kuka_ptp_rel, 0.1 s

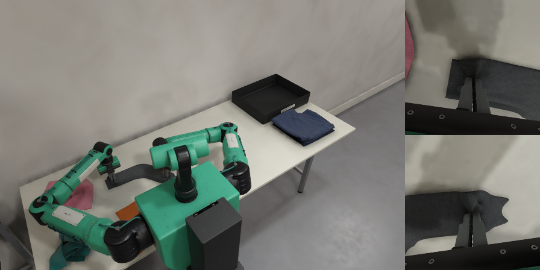R joints 75 33 -80 117 -100 97 -45, 479 -92 879, 0 0 -100, -80 -60 0, 3. L joints 82 34 -85 93 83 -91 59, 626 156 878, 0 1 -100, 1 -100 -1, 3. Torso joints 574. Base. Camera -511 270 2039, 65 -40 -65, -55 -84 -3

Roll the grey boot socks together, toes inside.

R: PTP_REL {A1 -0.20, A2 0.04, A3 -0.12, A4 0.19, A5 -0.22, A6 -0.11, A7 0.15}
R: GRIP(4.3)
L: PTP_REL {A1 -0.15, A2 0.11, A3 -0.05, A4 0.31, A5 -0.12, A6 0.09, A7 0.20}
L: GRIP(0.0)
